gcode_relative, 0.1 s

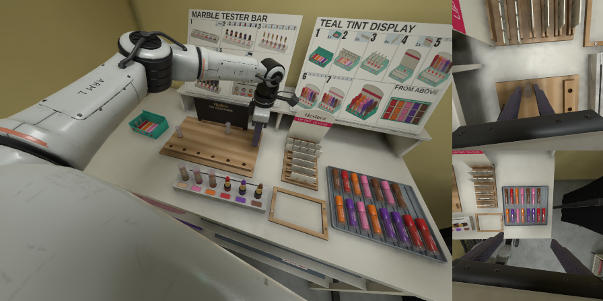R 420 -310 1131, 0 0 -100, 0 -100 0, 128. L 580 137 892, 0 0 -100, -97 -23 0, 34. Base. Head 28 49. Camera 138 36 1335, 57 31 -76, 47 -88 0

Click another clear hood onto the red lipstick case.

T2 G91 G1 X0.0 Y0.0 Z0.0 A0.0 B0.0 C0.0 S10.3
